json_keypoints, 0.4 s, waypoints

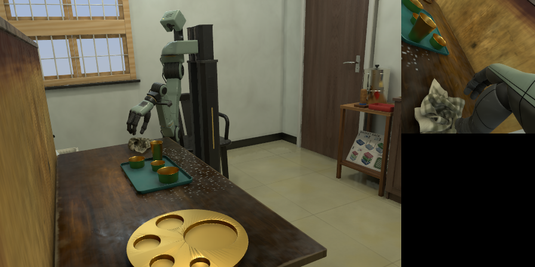R 418 357 808, 32 -4 -95, 76 61 23, 54, tips 20 20 149, 30 93 150, 8 93 149, -13 48 80. Base. Camera 719 1914 1185, -37 -89 -25, -92 40 -5
{"arm": {"points": [378.8, 362.2, 921.4, 389.6, 334.5, 799.4, 445.6, 379.7, 816.5], "thumb": [19.6, 19.8, 148.6], "index": [30.4, 92.7, 149.8], "middle": [8.1, 93.1, 149.4], "ring": [-13.4, 48.3, 79.7]}, "base": [0.0, 0.0, 0.000]}

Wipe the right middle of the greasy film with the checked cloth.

{"arm": {"points": [374.5, 366.6, 922.8, 384.1, 341.1, 800.2, 440.2, 386.4, 817.6], "thumb": [19.0, 19.6, 148.4], "index": [30.4, 92.9, 149.8], "ring": [-13.4, 48.2, 79.7]}}
